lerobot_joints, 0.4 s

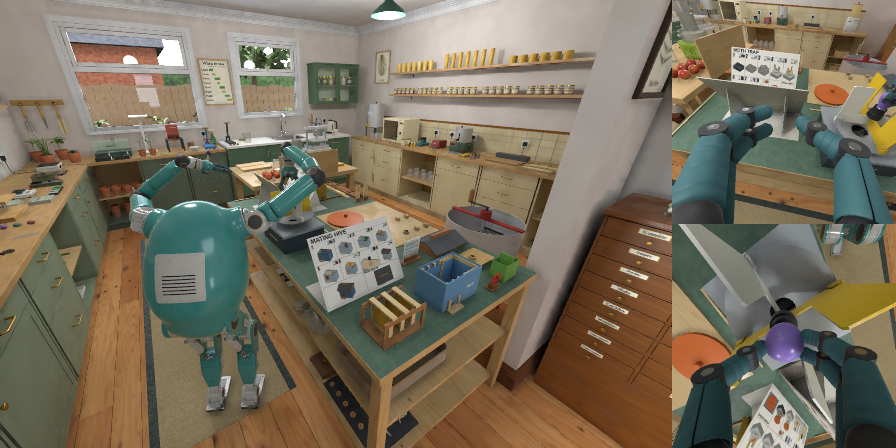R joints 3 122 47 100 123 -102 -59, 404 -363 293, 1 1 -100, -5 100 1, 33, tips 0 -26 145, 12 25 146, -12 24 146. L joints 99 58 -28 117 -107 64 -60, 537 -1 389, 57 -74 -36, -79 -61 0, 25, tips 0 21 146, 12 -20 147, -12 -20 147. Torso joints 392. Base. Camera -1083 -510 792, 90 -6 -43, -7 -100 -1
{"right_j1.pos": 3.2, "right_j2.pos": 121.9, "right_j3.pos": 47.2, "right_j4.pos": 100.2, "right_j5.pos": 123.4, "right_j6.pos": -102.5, "right_j7.pos": -58.9, "right_grip.pos": 26, "right_thumb_x.pos": 0.0, "right_thumb_y.pos": -25.9, "right_thumb_z.pos": 144.9, "right_index_x.pos": 11.5, "right_index_y.pos": 25.1, "right_index_z.pos": 145.8, "right_middle_x.pos": -11.5, "right_middle_y.pos": 24.0, "right_middle_z.pos": 146.0, "left_j1.pos": 99.2, "left_j2.pos": 58.1, "left_j3.pos": -28.4, "left_j4.pos": 117.1, "left_j5.pos": -106.9, "left_j6.pos": 64.5, "left_j7.pos": -60.0, "left_grip.pos": 19, "left_thumb_x.pos": 0.0, "left_thumb_y.pos": 21.5, "left_thumb_z.pos": 145.6, "left_index_x.pos": 11.5, "left_index_y.pos": -20.3, "left_index_z.pos": 146.5, "left_middle_x.pos": -11.5, "left_middle_y.pos": -20.0, "left_middle_z.pos": 146.9, "t1.pos": 392.0, "forward.pos": 0.0, "left.pos": 0.0, "turn_left.pos": 0.0}

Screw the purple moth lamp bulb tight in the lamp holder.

{"right_j1.pos": 6.4, "right_j2.pos": 122.4, "right_j3.pos": 42.6, "right_j4.pos": 100.9, "right_j5.pos": 124.2, "right_j6.pos": -101.2, "right_j7.pos": -16.9, "right_grip.pos": 15, "right_thumb_x.pos": 0.0, "right_thumb_y.pos": -7.6, "right_thumb_z.pos": 139.1, "right_index_x.pos": 11.5, "right_index_y.pos": 12.2, "right_index_z.pos": 142.7, "right_middle_x.pos": -11.5, "right_middle_y.pos": 10.7, "right_middle_z.pos": 142.5, "left_j1.pos": 99.3, "left_j2.pos": 58.1, "left_j3.pos": -28.4, "left_j4.pos": 117.0, "left_j5.pos": -106.9, "left_j6.pos": 64.5, "left_j7.pos": -60.0, "left_grip.pos": 19, "left_thumb_x.pos": 0.0, "left_thumb_y.pos": 21.7, "left_thumb_z.pos": 145.1, "left_index_x.pos": 11.5, "left_index_y.pos": -20.3, "left_index_z.pos": 146.4, "left_middle_x.pos": -11.5, "left_middle_y.pos": -20.5, "left_middle_z.pos": 146.8, "t1.pos": 391.6, "forward.pos": 0.0, "left.pos": 0.0, "turn_left.pos": 0.0}
